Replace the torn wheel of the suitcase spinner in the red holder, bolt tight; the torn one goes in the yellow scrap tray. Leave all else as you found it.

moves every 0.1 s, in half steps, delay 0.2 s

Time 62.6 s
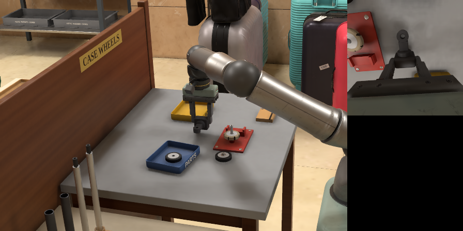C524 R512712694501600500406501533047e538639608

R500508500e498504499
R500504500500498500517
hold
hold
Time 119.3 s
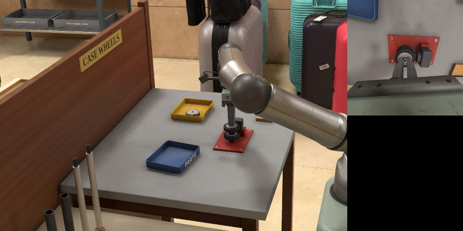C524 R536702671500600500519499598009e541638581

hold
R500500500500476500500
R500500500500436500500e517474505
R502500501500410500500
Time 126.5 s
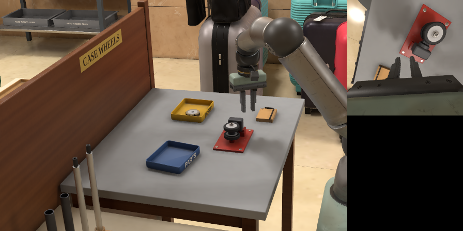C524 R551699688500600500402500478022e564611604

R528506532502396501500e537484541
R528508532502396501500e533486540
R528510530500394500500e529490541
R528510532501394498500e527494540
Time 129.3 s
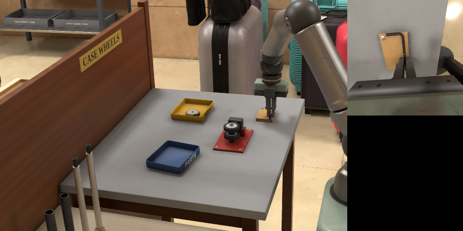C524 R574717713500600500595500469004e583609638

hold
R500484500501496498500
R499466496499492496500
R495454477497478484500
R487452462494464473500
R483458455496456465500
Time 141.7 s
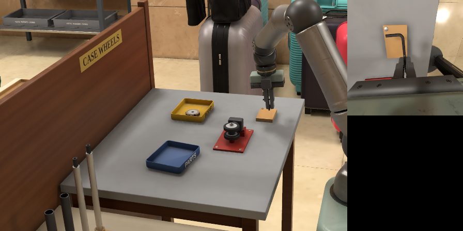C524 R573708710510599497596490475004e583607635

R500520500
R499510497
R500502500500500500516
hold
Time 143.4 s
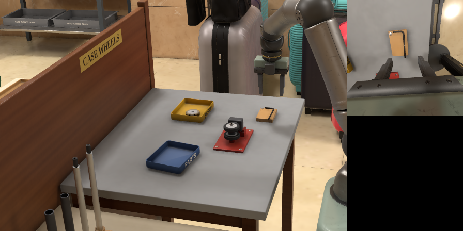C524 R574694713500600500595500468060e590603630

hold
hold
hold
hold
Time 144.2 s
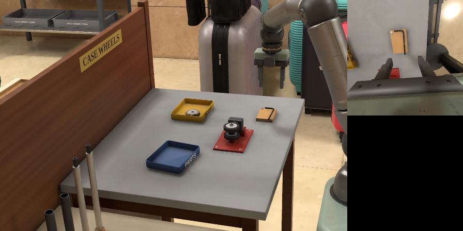C524 R574689713500600500595500468060e592602629

hold
hold
hold
hold
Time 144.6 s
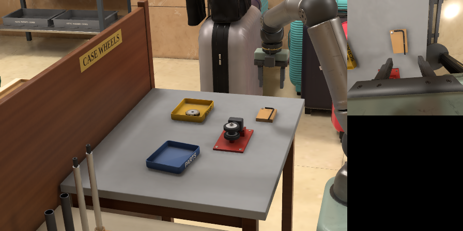C524 R574689713500600500595500468060e592602629

done
